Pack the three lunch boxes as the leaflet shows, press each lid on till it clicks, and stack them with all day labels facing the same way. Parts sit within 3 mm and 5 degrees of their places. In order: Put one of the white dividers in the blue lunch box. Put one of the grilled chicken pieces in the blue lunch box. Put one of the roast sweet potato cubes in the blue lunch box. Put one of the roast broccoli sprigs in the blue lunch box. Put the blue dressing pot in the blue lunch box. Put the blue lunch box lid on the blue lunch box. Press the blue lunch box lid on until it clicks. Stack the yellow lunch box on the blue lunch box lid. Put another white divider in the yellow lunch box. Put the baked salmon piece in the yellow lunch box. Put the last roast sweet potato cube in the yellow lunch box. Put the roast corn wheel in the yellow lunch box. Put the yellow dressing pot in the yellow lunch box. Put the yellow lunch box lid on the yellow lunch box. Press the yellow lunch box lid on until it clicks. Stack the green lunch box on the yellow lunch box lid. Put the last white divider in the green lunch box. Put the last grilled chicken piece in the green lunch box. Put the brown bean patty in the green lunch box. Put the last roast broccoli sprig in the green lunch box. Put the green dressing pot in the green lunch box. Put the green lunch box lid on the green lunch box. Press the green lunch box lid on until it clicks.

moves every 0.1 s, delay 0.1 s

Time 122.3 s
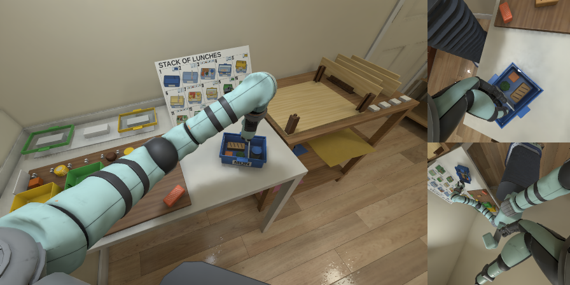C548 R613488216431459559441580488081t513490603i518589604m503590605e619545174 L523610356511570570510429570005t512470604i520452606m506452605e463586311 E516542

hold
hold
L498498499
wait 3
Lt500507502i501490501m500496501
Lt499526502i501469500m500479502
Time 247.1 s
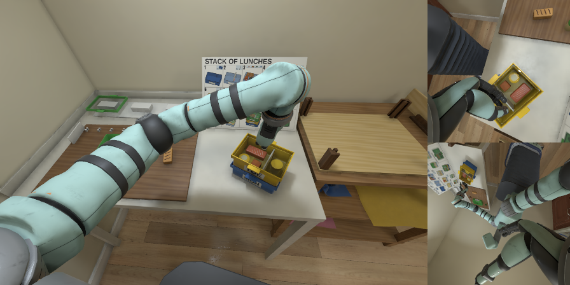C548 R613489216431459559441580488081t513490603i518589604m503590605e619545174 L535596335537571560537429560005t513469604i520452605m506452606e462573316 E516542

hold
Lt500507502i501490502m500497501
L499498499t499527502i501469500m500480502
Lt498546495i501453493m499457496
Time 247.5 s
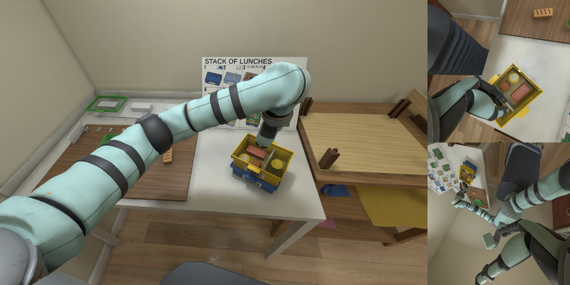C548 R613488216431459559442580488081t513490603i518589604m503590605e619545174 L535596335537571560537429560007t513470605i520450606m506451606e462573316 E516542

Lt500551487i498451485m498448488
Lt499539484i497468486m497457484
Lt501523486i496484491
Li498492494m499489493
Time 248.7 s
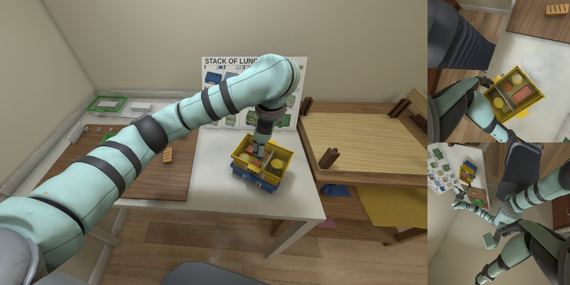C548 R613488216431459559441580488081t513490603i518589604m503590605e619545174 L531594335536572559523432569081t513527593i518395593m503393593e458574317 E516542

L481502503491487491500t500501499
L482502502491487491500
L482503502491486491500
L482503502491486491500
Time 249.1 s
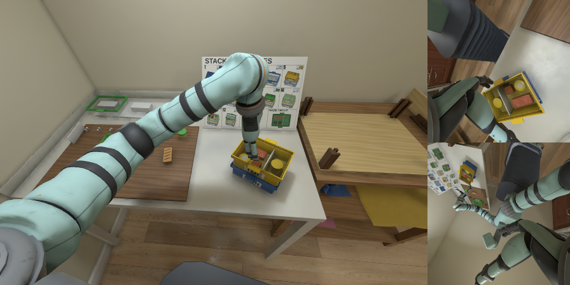C548 R613488216431459559442580488081t513490603i518589604m503590605e619545174 L524595337535575556499440580081t513528592i518393592m503392594e448579316 E516542

L482503502491486492500e482516493
L481502502492486492500
L482502502492486492500
L482503502492486492500
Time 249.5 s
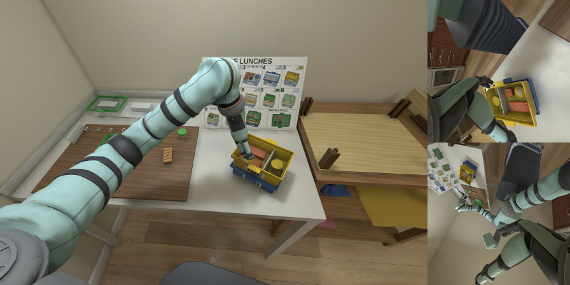C548 R613488216431459559442580488081t513490603i518589604m503590605e619545174 L516597338533578554474453584081t513529592i518393592m503392594e439586314 E516542

L482503502492486492500
L481503503492485492500
L482503502492485492500
L482503502492485492500e485515486
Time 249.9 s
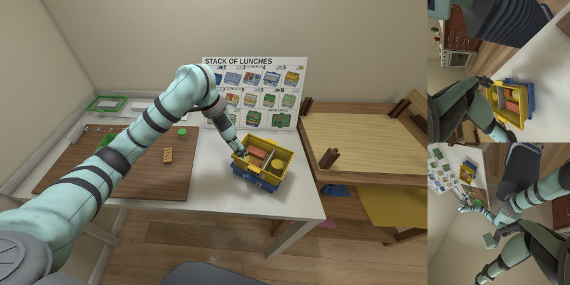C548 R613488216431459559442580488081t513490603i518589604m503590605e619545174 L509599339531580551450468581081t513529592i518393592m503392594e430592310 E516542

L482503502492485492500e486515486
L482503502492485493500e486514486
L482503502492485493500
L482502503493485493500
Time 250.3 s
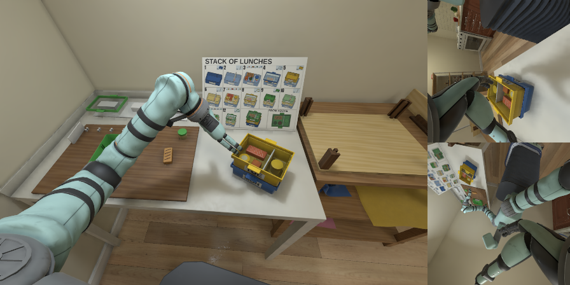C548 R613489216431459559441580488081t513490603i518589604m503590605e619545174 L501601340529583548430485570081t513529592i518393592m503392594e424599304 E516542

L481503502493485493500
L481503502493485493500
L482503502493484493500
L482503502492484494500e491512484
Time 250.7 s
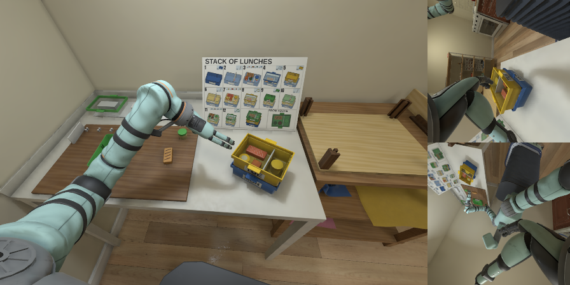C548 R613489216431459559442580488081t513490603i518589604m503590605e619545174 L493602341528585545415500552081t513529592i518393592m503392594e417604297 E516542

L482503502493485494500
L482503503493484494500
L482502502493484494500
L482503502493484494500
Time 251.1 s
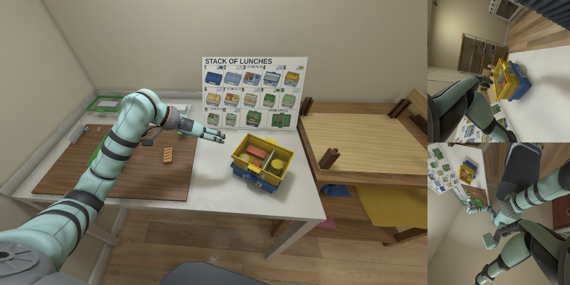C548 R613488216431459559442580488081t513490603i518589604m503590605e619545174 L486604342525587541405514529081t513529592i518393592m503392594e413608290 E516542

L482503502494484494500
L482503502494484494500e496510483
L482503502493483494500e497509483
L482503502493483495500e496507484
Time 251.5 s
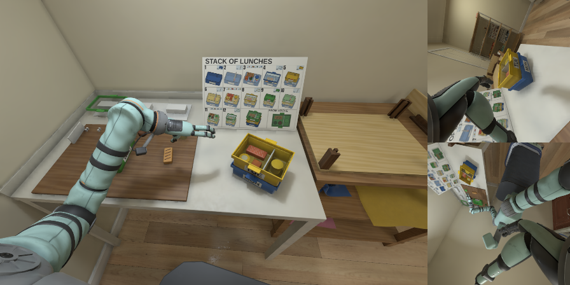C548 R613488216431459559442580488081t513490603i518589604m503590605e619545174 L478606344524589538403524504081t513529592i518393592m503392594e409612282 E516542

L481503502494484495500e496506485
L482503502494484495500e497507485
L482503502494483495500e498506486
L482503503494483496500e498506487
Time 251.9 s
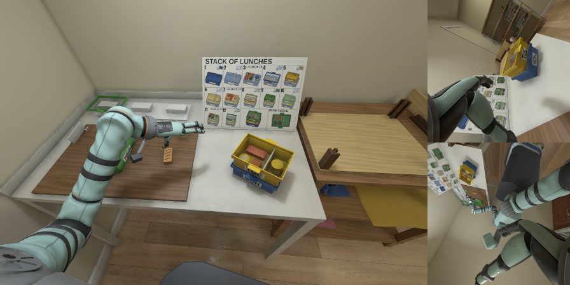C548 R613489216431459559442580488081t513490603i518589604m503590605e619545174 L470608345522591535408531476081t513529592i518393592m503392594e408615275 E516542

L482503502494483496500e499505488
L482502502494483495500e500505488
L482502502494483496500e501505488
L482502502495483496500
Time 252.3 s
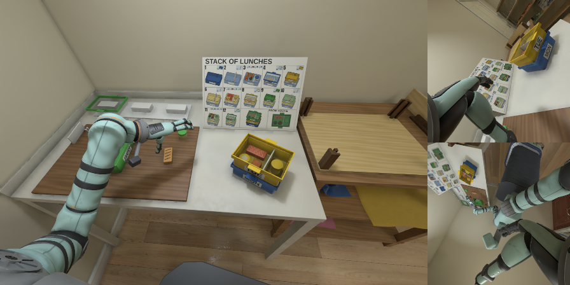C548 R613489216431459559442580488081t513490603i518589604m503590605e619545174 L463610346520593531420534451081t513529592i518393592m503392594e407618270 E516542

L482503502495483496500
L482503502495483496500
L482503502495482497500
L482502502494482497500
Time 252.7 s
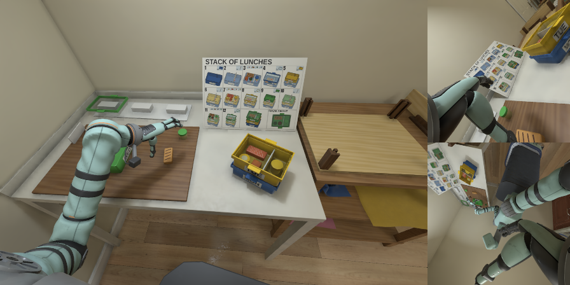C548 R613489216431459559442580488081t513490603i518589604m503590605e619545174 L455612347518594528438533429081t513529592i518393592m503392594e408620265 E516542

L482502502494483497500e506505496
L482503502495483497500
L482503503495482498500
L482503502495482498500
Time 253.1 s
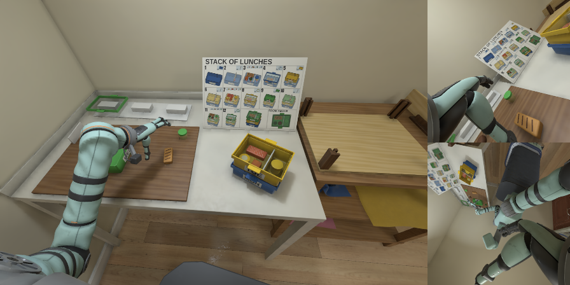C548 R613489216431459559442580488081t513490603i518589604m503590605e619545174 L448613348516596524461529413081t513529592i518393592m503392594e410621263 E516542

L482503502496482497500
L482502502496482498500
L482502502495483498500
L482503502495483498500
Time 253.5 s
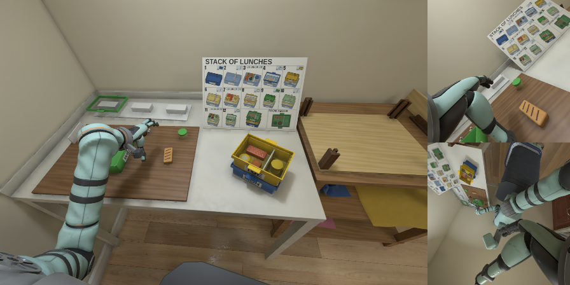C548 R613489216431459559442580488081t513490603i518589604m503590605e619545174 L440615350513597521487523404081t513529592i518393592m503392594e412623262 E516542

L483503503496482498500
L483502503496482499500
L482502502495482499500
L482503502496482499500
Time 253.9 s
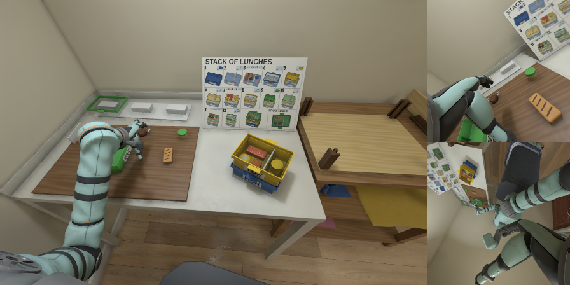C548 R613489216431459559442580488081t513490603i518589604m503590605e619545174 L432617351511598518514516402081t513529592i518393592m503392594e416624264 E516542

L482503502496482499500
L482503502496482499500
L482502502496482499500
L482503502496482500500
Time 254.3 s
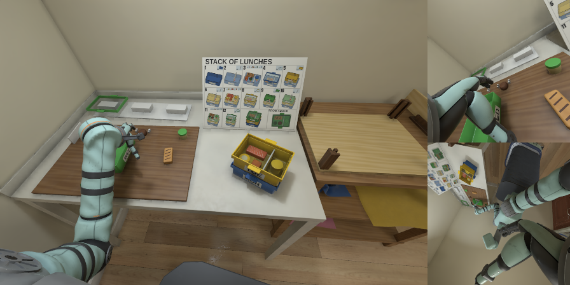C548 R613489216431459559442580488081t513490603i518589604m503590605e619545174 L425619352509599514541509409081t513529592i518393592m503392594e421624267 E516542

L483503503496482500500
L482503503496482500500
L482502502497481500500
L482502502497481500500
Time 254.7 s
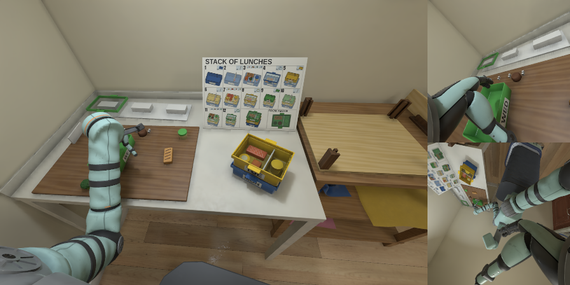C548 R613489216431459559441580488081t513490603i518589604m503590605e619545174 L417621353507599510564503424081t513529592i518393592m503392594e426624272 E516542

L482503502496482500500
L482503502496482501500
L482503503497482501500
L483503503498483501500
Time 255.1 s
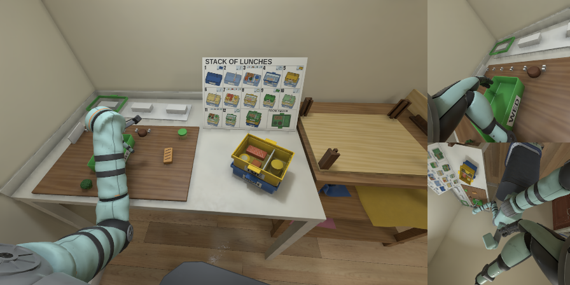C548 R613489216431459559442580488081t513490603i518589604m503590605e619545174 L409622354505600507583500445081t513529592i518393592m503392594e431622278 E516542

L490501501498490501500
hold
hold
hold
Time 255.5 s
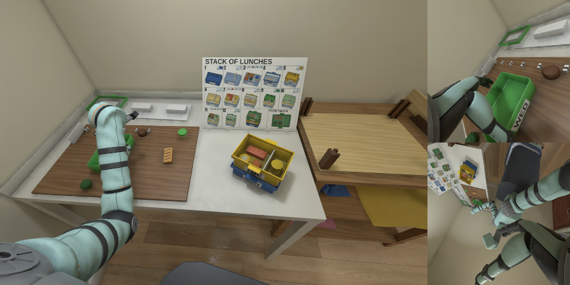C548 R613489216431459559442580488081t513490603i518589604m503590605e619545174 L405623355503600504591499459081t513529592i518393592m503392594e433620281 E516542

L491501501499492500500
L484502502498484501500
L482502502498482501500e501492513
L483503502498483501500e499492513
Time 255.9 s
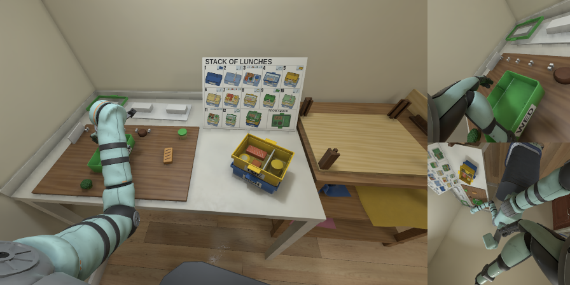C548 R613489216431459559441580488081t513490603i518589604m503590605e619545174 L401624355502600503596499473081t513529592i518393592m503392594e434619284 E516542

L486502502498486501500
L489501501498489501500
L493500500499493501500
L495500499500496501500
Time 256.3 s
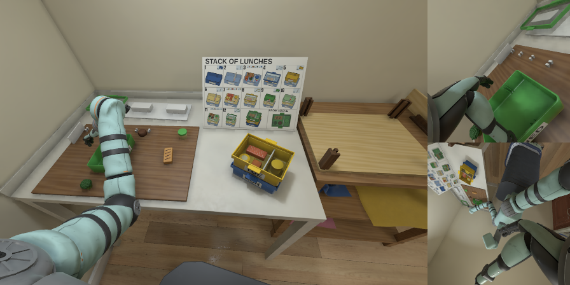C548 R613488216431459559442580488081t513490603i518589604m503590605e619545174 L395625356501600500600499493081t513529592i518393592m503392594e434615289 E516542

hold
hold
L499499500
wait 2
L499504499
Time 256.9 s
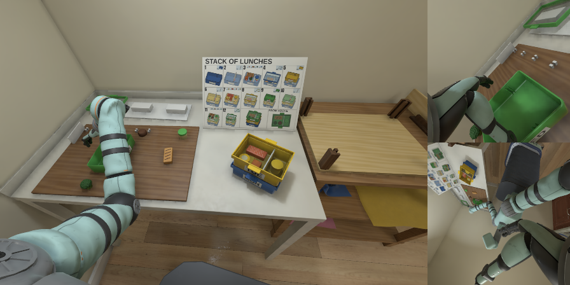C548 R613489216431459559442580488081t513490603i518589604m503590605e619545174 L395626356500600500600500495081t513529592i518393592m503392594e434615290 E516542

L499509498
L499511499
L499510499
L499507499
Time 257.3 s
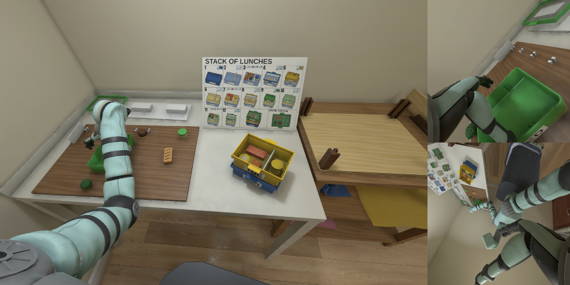C548 R613489216431459559442580488081t513490603i518589604m503590605e619545174 L395630356500600500600500495081t513529592i518393592m503392594e434616288 E516542

L499505499
L499503500
hold
hold
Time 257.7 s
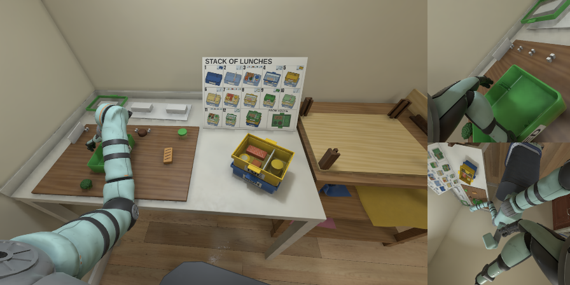C548 R613489216431459559442580488081t513490603i518589604m503590605e619545174 L395632356500600500600500495081t513529592i518393592m503392594e433617287 E516542

L499499499t500498502i500503502m500504502
Lt500492505i500508506m500510506
Lt500488508i500512509m500513509
Li500511508m500511508
Lt500498502i500499499m500498498
Lt500500499i500501499m500498497
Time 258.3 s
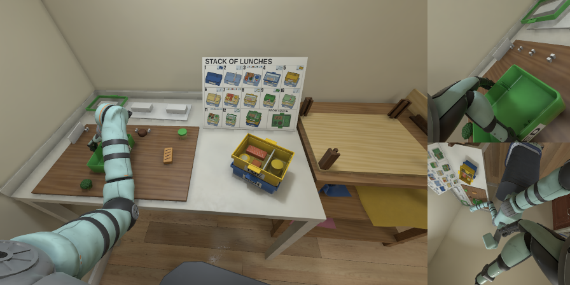C548 R613489216431459559442580488081t513490603i518589604m503590605e619545174 L394632356500600500600500495081t513523597i518399598m503401601e433617287 E516542

L499501500500499499500t500499499
Lt500493503i500508504m500505503
L499499499500500500500t500492504m500506503
Lt500492504i500509505m500506503
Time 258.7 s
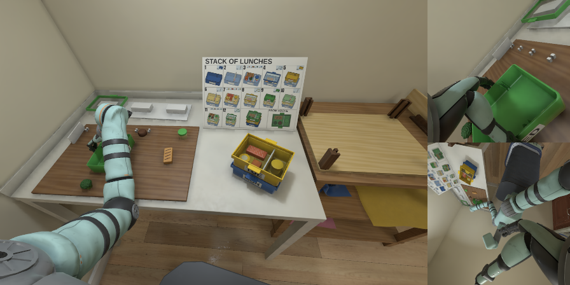C548 R613489216431459559442580488081t513490603i518589604m503590605e619545174 L394632356500600500600500496081t513521596i518399597m503399598e434617287 E516542

Lt500490504i499509504
L500498499t500489505i499509504
L501488500t500488505i499510504m500505502
L503477500500502499500t500488505i500511504m500506502
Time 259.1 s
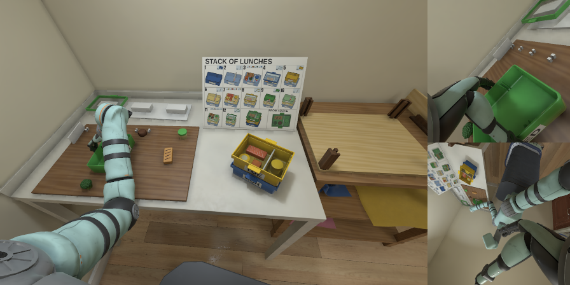C548 R613489216431459559442580488081t513490603i518589604m503590605e619545174 L395631356500600500600500495081t513521597i518401598m503401600e434617287 E516542

L511470500500508500500e505495507
L522468501500514500500e507497504
L533475503500518500500
L541484504500519500500
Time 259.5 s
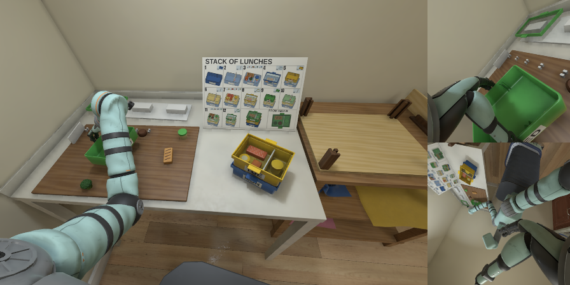C548 R613489216431459559442580488081t513490603i518589604m503590605e619545174 L402619357500600501598500480081t513521598i518402599m503402601e437615290 E516542

L545488504500519500500
L546490504500519499500
L545490504499519499500e516501499
L545490504499518500500e514500500
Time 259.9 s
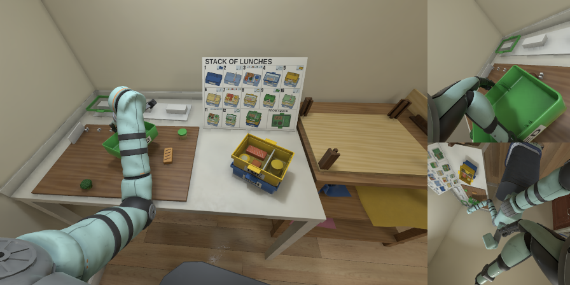C548 R613489216431459559441580488081t513490603i518589604m503590605e619545174 L422615359500600500588500453081t513521598i518401599m503402601e445616289 E516542

L544490503500518500500
L545491502500519499500
L545490501500519499500
L545490500500519499500
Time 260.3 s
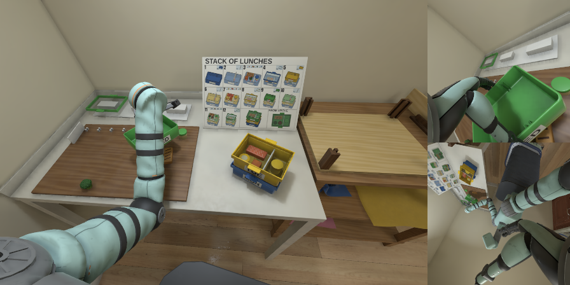C548 R613488216431459559442580488081t513490603i518589604m503590605e619545174 L442611360499600500571500430081t513521598i518401599m503402601e451616288 E516542

L544490498500518499500e513497499
L544490496500518499500
L544490494500519499500
L544490493500519499500e514497499
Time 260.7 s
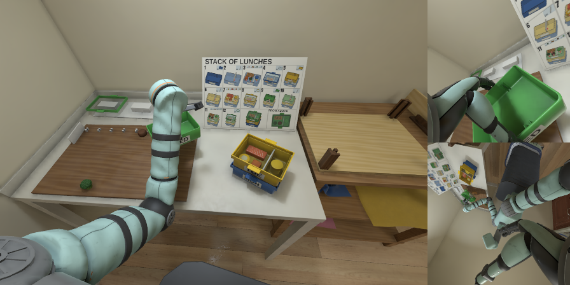C548 R613489216431459559442580488081t513490603i518589604m503590605e619545174 L462607359500600500549500413081t513521598i518401599m503402601e458615288 E516542

L544490491500519499500e508497502
L543490490500519500500e504496504
L543490489500518500500e506495504
L542490487500518499500e506494504
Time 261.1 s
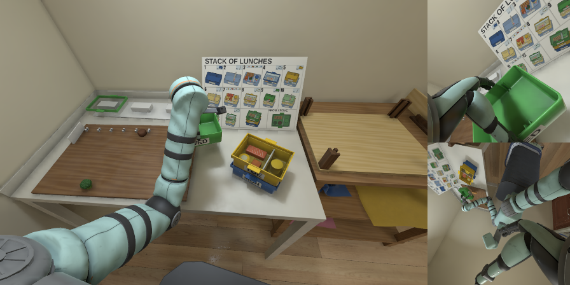C548 R613488216431459559441580488081t513490603i518589604m503590605e619545174 L482603355499600500522501402081t513521598i518401599m503402601e462613288 E516542

L542490485500519499500e505494505
L542490484499519499500e504493507
L541490483499519499500e507492506
L541490483500519499500e506491507
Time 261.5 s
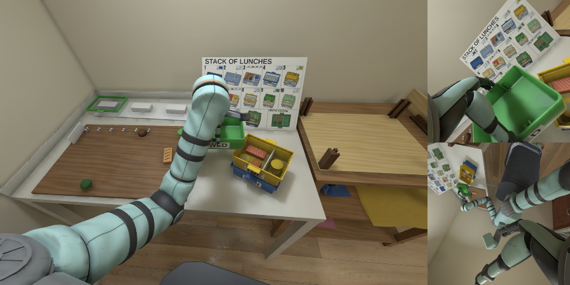C548 R613489216431459559441580488081t513490603i518589604m503590605e619545174 L501600349499600500494500400081t513521598i518401599m503402601e465611290 E516542

L542490482500519499500e500488514
L541490482499518499500e494483522
L541492483499518499500e491478526
L539495483499518499500e489475527
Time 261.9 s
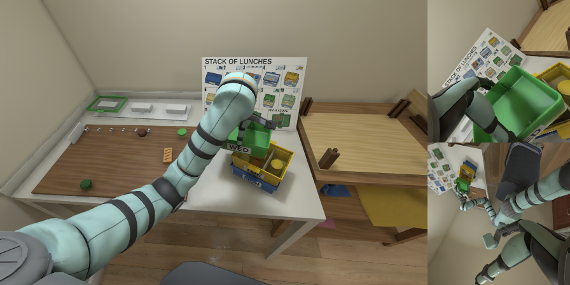C548 R613489216431459559441580488081t513490603i518589604m503590605e619545174 L520596341499600501466500406081t513521598i518401599m503402601e465605296 E516542

L532502485499516499500e487478523
L524509489499513498500e488484517
L514513494499508498500i499511504m501505501e490494508
L504513498500504499500
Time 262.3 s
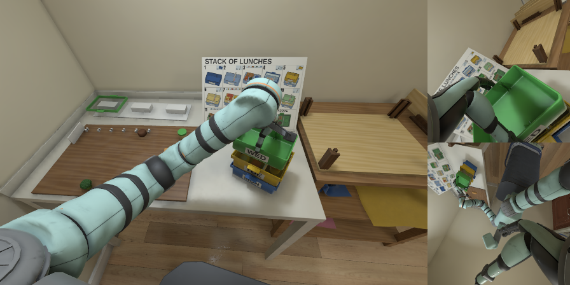C548 R613489216431459559441580488081t513490603i518589604m503590605e619545174 L534599336499600500446500416081t513521598i518401599m503402601e461596305 E516542

L500507499
hold
hold
hold
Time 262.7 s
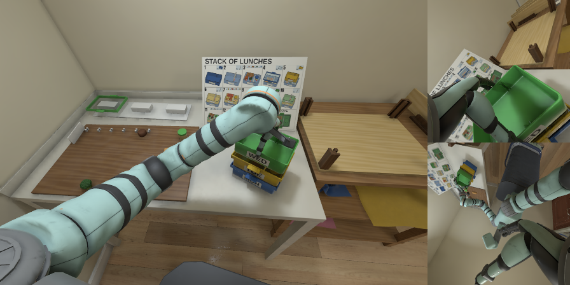C548 R613489216431459559442580488081t513490603i518589604m503590605e619545174 L535602335500600500444500417081t513521598i518402599m504402601e459597305 E516542

L498503500500500499500
L498507500500499498500
L498507500
L499506500
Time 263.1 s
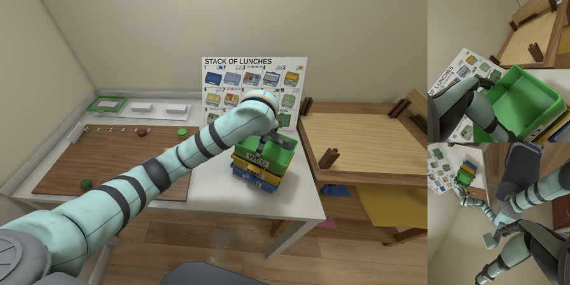C548 R613489216431459559442580488081t513490603i518589604m503590605e619545174 L535604336501600500445501417081t513521598i518402599m504402601e458598305 E516542

L499505499
L499505499t498491504i499508504m500504501
Lt500497501i500503501m500501500
Lt500501500i500499500m500499500
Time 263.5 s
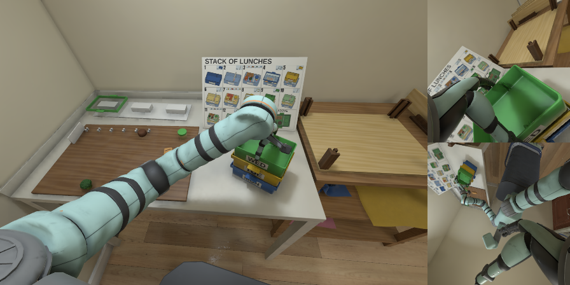C548 R613489216431459559441580488081t513490603i518589604m503590605e619545174 L535607336501600500445501417081t512521598i518401599m504401600e457599304 E516542

Lt499501499i500499499m500499499
Lt500502498i500499498m500498498
Lt501503498i500498498m500498498
L499499499t499504497i500495496m500494495
Lt500504496m500495496
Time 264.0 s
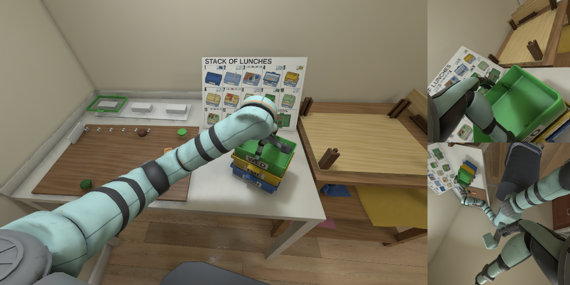C548 R613489216431459559441580488081t513490603i518589604m503590605e619545174 L535607336501600500445501417081t513524596i518398596m504398598e457599304 E516542

Lt500503497i500497498
Lt500501499
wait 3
L498490500
L498482500
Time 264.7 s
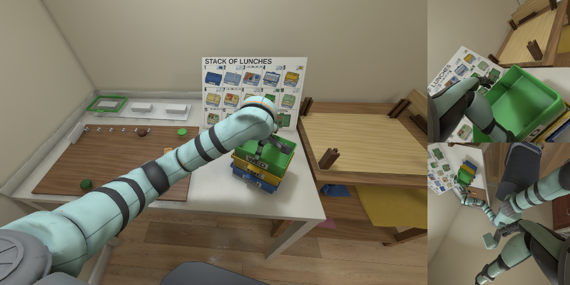C548 R613489216431459559442580488081t513490603i518589604m503590605e619545174 L535607336501600500445501417081t512527593i518394594m504394595e457599304 E516542

L499477499
L499474499
L499476499
L499480499e503486509
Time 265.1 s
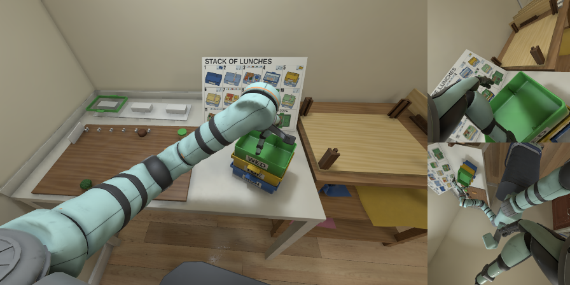C548 R613489216431459559442580488081t513490603i518589604m503590605e619545174 L535598336502600500445501417081t512527593i518394594m504394595e460596306 E516542

L499488499e499489508
hold
hold
hold
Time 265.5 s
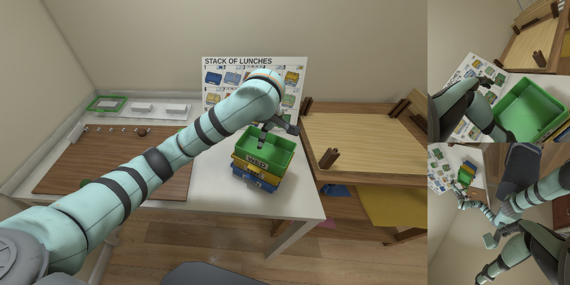C548 R613488216431459559442580488081t513490603i518589604m503590605e619545174 L535593335501600500445501417081t512527593i518394594m504394595e460592308 E516542

B501504500
B504515500
B508529499
B511542498
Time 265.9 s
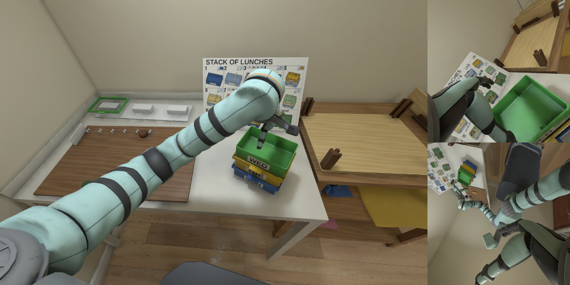C548 R613489216431458559441580488081t513490603i518589604m503590605e618545175 L534593336501600501445501417081t512527593i518394594m504394595e459592309 E516542

L492499504499500499500 B512550498
B512551499
L499498498 B512545499
B509535499
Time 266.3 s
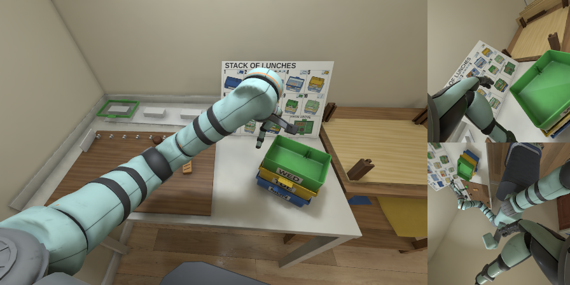C549 R612488216430459559442581487081t513490603i518589604m503590605e623545171 L535593336502600499445501417081t512527593i518394594m504394595e464592306 E516542

B505521499
hold
hold
hold
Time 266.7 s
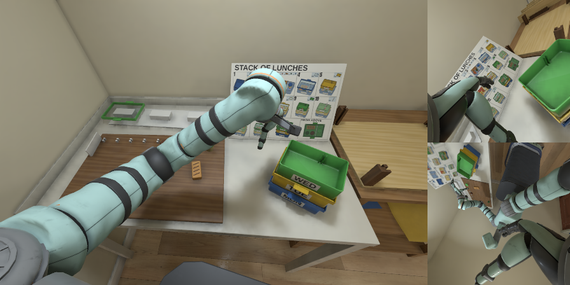C549 R613488215431459559442580488081t513490603i518589604m503590605e620545173 L536593335502600500445501417081t512527593i518394594m504394595e462592308 E516542

hold
hold
hold
hold
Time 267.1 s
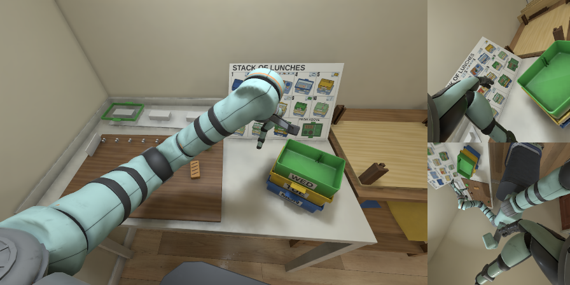C548 R613488216431459559442580488081t513490603i518589604m503590605e619545174 L535593336502600500445501417081t512527593i518394594m504394595e460592308 E516542

hold
hold
hold
Li500501501
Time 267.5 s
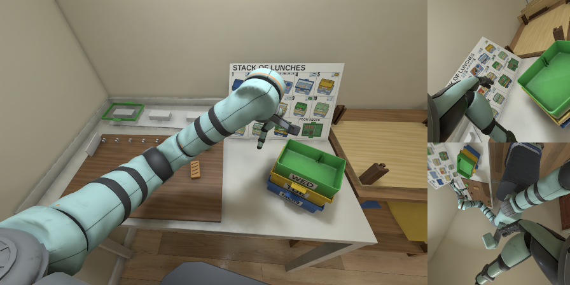C548 R613489216431459559441580488081t513490603i518589604m503590605e619545174 L535593336501600500445501417081t512527593i518394594m504394595e460592308 E516542

Lt500497503i500504504m500502502
Lt501492507i501508507m501507506
Lt499487509i501516510m501513509
Lt500487507i502511506m501514508
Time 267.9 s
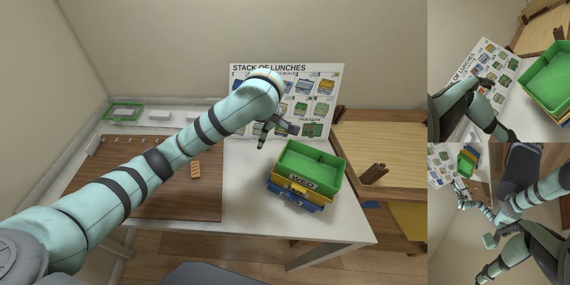C548 R613488216431459559442580488081t513490603i518589604m503590605e619545174 L535593336502600500445501417081t513522598i519399598m504397598e460592308 E516542

Lt500490504i501510504m501511505
hold
hold
hold
